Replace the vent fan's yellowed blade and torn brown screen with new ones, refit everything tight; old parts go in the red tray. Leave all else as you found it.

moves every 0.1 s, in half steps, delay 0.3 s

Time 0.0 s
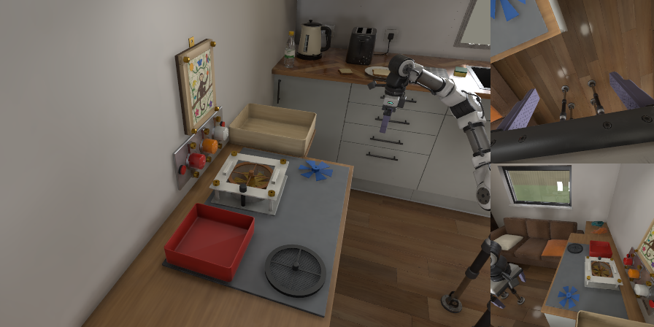C535 R635651531499600499546501589110e714635543

hold
R500498500
R500490500e500490500
R500480500e500478500
R500468500e501468502
R500460500e500460500
R500452500e499456498
R500448500e498454497
R500450500e498454497
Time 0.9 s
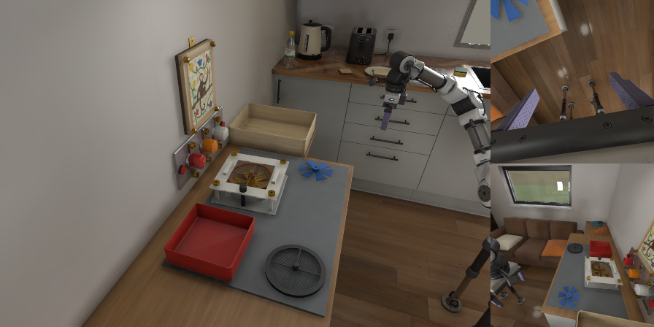C535 R635647531499600499546501589110e714631543

R500454500e499456498
R500458500e500458500
R500460500e501460502
R500460500e500458500
R500460500e500458500
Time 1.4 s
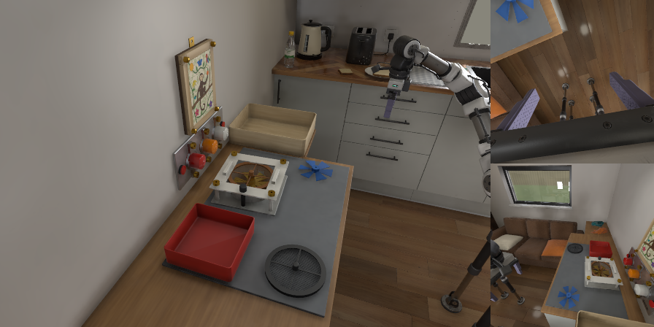C535 R635635531500600499546501589110e713619543

R500456500e500458500
R500458500e500458500
R500460500e501460502
R500460500e500458500
R500460500e500458500
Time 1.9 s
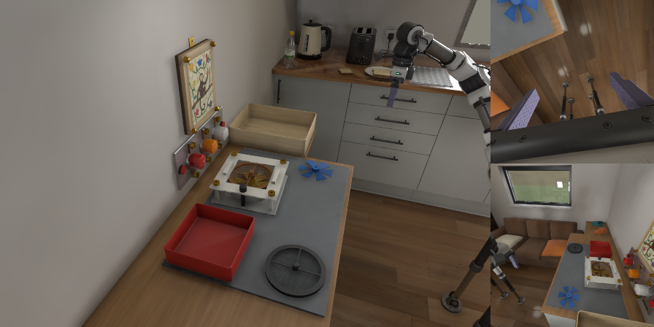C535 R635624531500600499546501589110e713608543

R500458500e500458500
R500458500e500458500
R500456500e500458500
R500458500e500458500
R500458500e500458500
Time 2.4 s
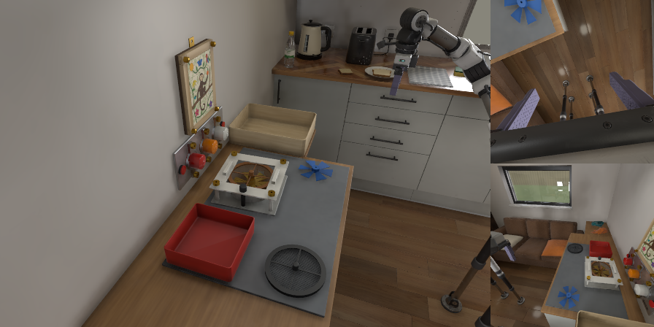C535 R635613531500600499546501589110e713597543

R500460500e501460502
R500460500e501458502
R500460500e501456502
R500462500e502458503
R500470500e502462503
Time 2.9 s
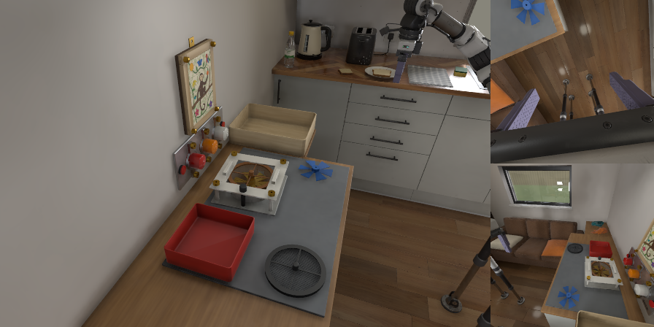C535 R635602531499600499546501589110e713587543

R500480500e501474502
R500490500
hold
hold
hold
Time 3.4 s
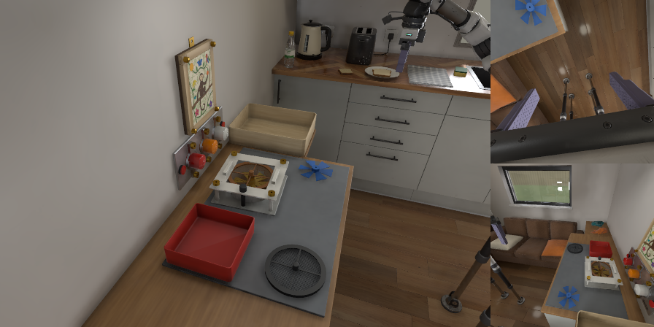C535 R635593531499600499546501589110e714577543

hold
R505516486496474518460
R512536472491450536460
R522556459491438546460
R529568447494438546500
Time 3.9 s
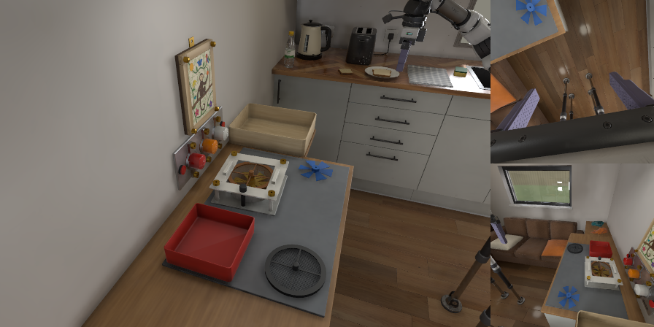C535 R635593531499600499545502590110e714577543

R531574441498440548460e569632549
R533574439502442550460
R534574441509444553464
R531568443512448551500
R521546460511462539500
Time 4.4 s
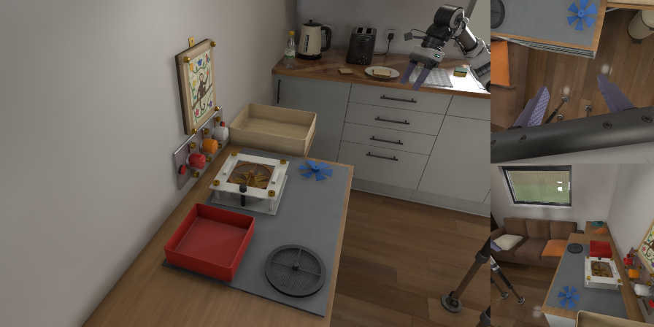C535 R641609518462591483488513598070e730603557

R510522480508478524500e497590500
R505510489504486516500e450592499
R503508490504486516500e401620492
R503506490507486517500e349634475
R503508493505490514500e328626453
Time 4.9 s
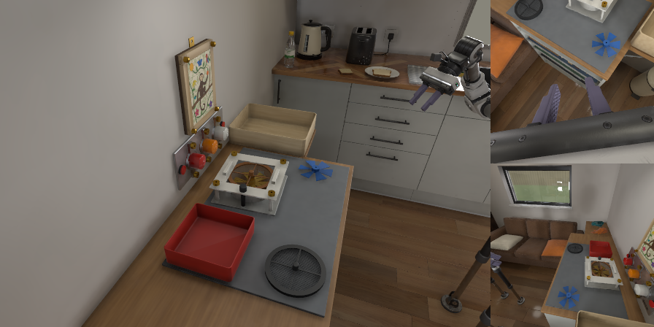C535 R647621508439575474454494589040e739636560

R503510493503494508500e365586452
Re427540471
R502500499501500502500
R500498500500500500500
hold
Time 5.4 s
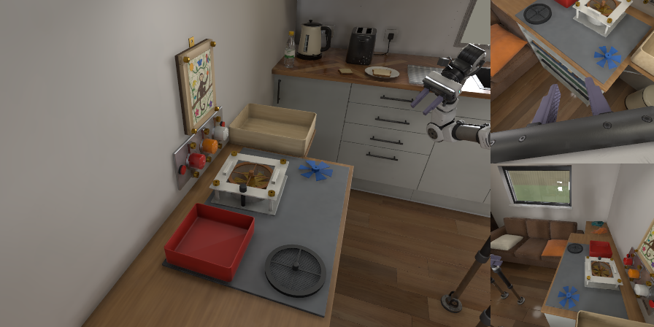C535 R648623506434568470447486584040e706666552

hold
R500500500 B503502501
B510507503
B519514505
B528521507
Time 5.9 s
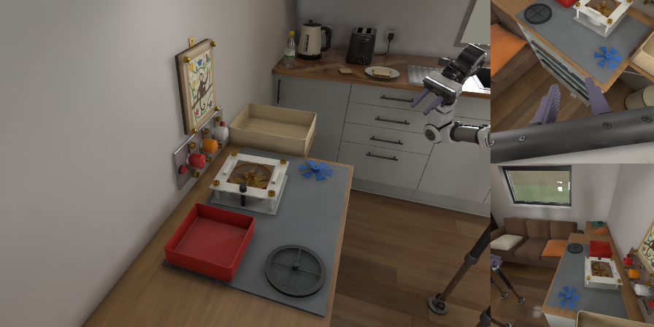C535 R648623506434568470447486584040e703667551

B536527510
B543532512
B548537513
B552540514
B554542515
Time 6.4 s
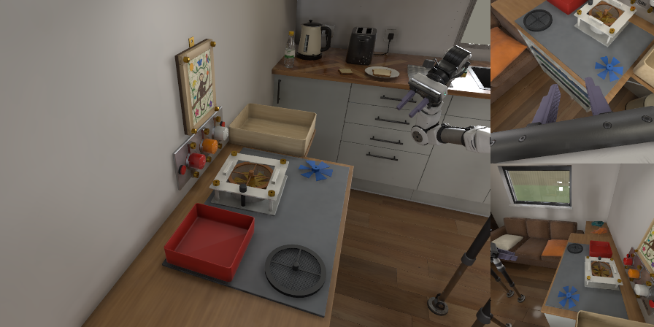C535 R631623500434568468445486582040e688667547

B555542516
B555541515
B553540514
B549537513
B544533512
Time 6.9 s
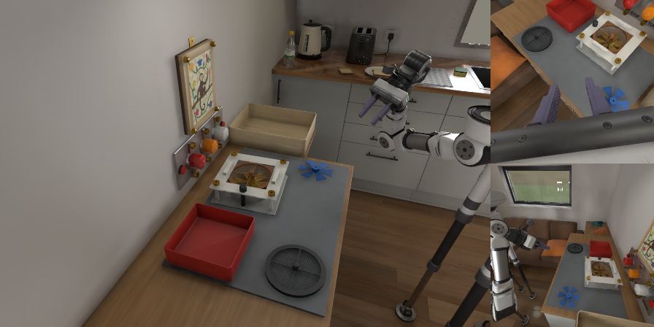C535 R593623485436569465441486579040e649667536

B537528511
B530523509
B522516506
B513509503
hold
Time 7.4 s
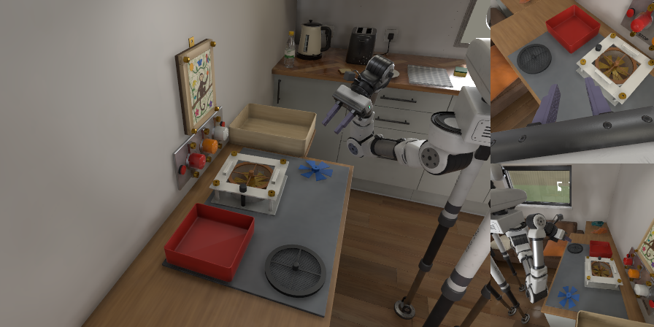C535 R563623472438569462437486577040e614667524

hold
hold
hold
hold
hold
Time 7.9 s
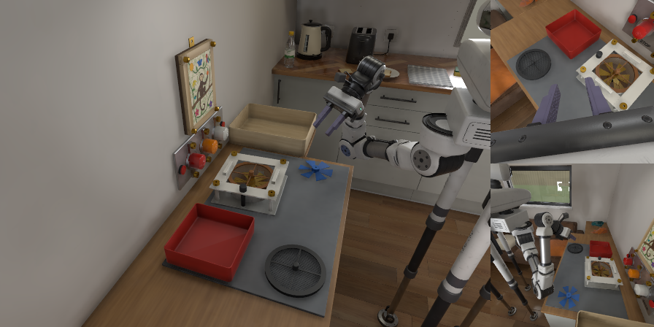C535 R557623469438568462437486576040e606667521

R479514498484526477500e529470523
R456530497468552456500e560436546
R432544497463568445500e562412552
R416550496464572447500e546392543
R406556496468576449500e521384532
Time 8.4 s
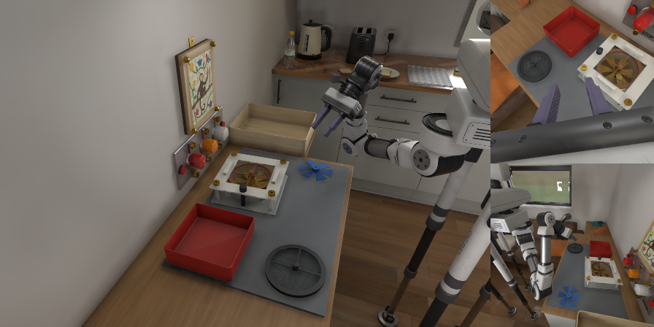C535 R554625469441572464445497584040e608665523

R407558498471578452500e477408509
R406556496474580454500e436440490
R405556495477582458500
R405556495482584458500
R408560495486586461500
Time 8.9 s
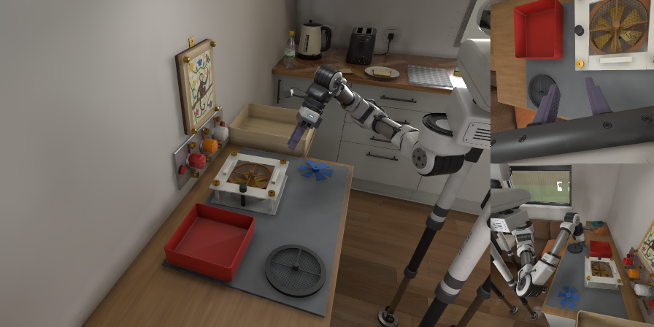C535 R533639468459588474515534593040e615640532

R410564495490588463500
R416570496493590466500e413490451
R424576498498590470500e419498450
R433582496502592472500e424508446
R452572498505592472500e435494451
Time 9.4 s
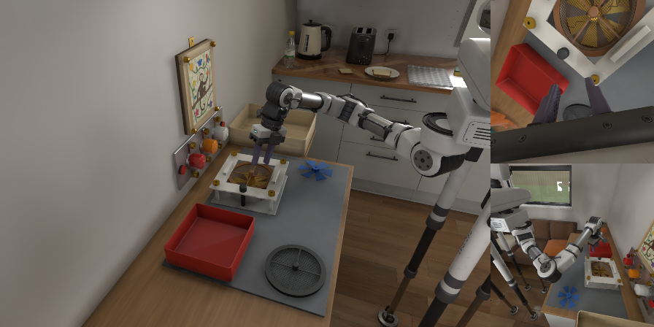C535 R509655466480597487584524549040e593630524

R469558498507586475500
R486532501507556485500
Re489480491
R500500500e500478500
Re500488500
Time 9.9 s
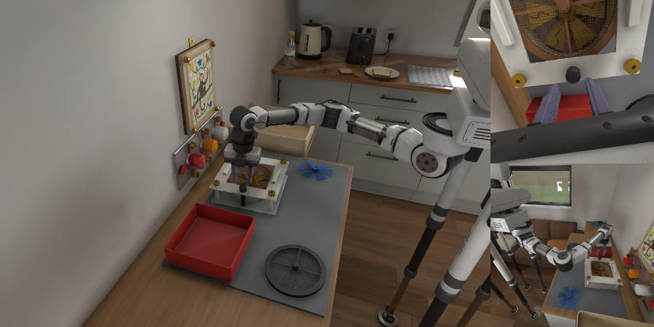C535 R497673466500600499597500475040e576629511

hold
R500502500
R502516503
R507534507
R507544507
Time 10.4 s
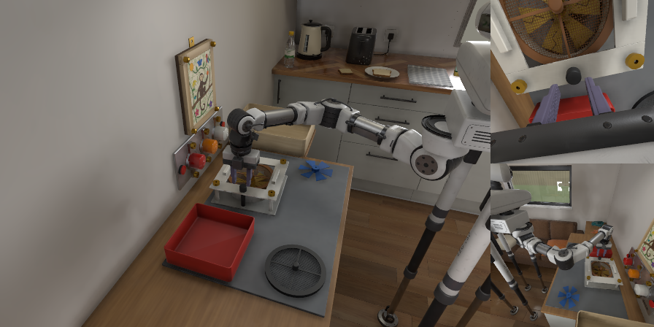C535 R496673466500600500596500471040e575627510

R504542502
R502526499
hold
R501504502
hold
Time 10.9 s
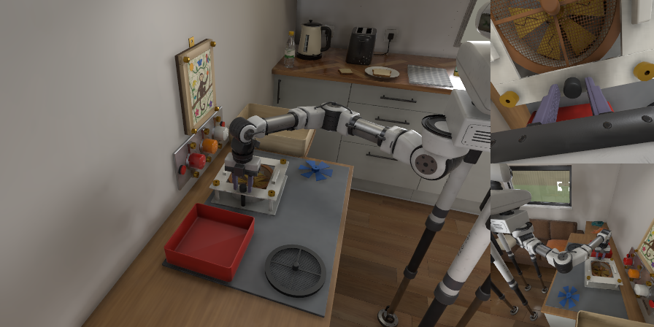C535 R498682467500600500596500472040e576631511

R501504502500498500460
hold
hold
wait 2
R498504501
hold
